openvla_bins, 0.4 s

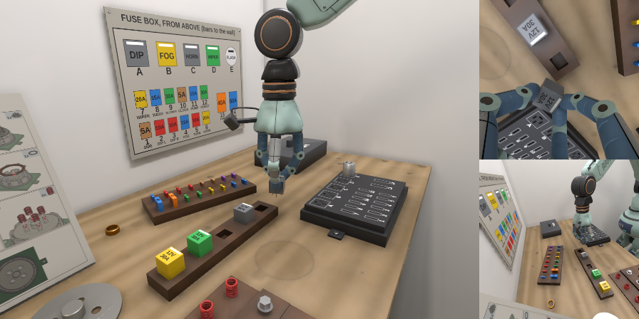R 76 32 516, 4 95 32, 27 -32 91, 17, tips 0 -34 147, 6 5 145, -7 5 144. Base. Camera 282, -4 -95 -31

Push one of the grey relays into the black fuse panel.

151 122 122 124 31 95 4 128 128 128 129 127 128 128 128 128 128 128 128
